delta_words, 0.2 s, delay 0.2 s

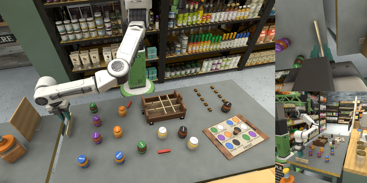R -437 614 511, 0 100 0, -99 0 -16, 22. Base. Camera 689, -4 66 75, 100 7 0

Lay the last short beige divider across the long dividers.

R right 2 down 10 near 1 B500500500
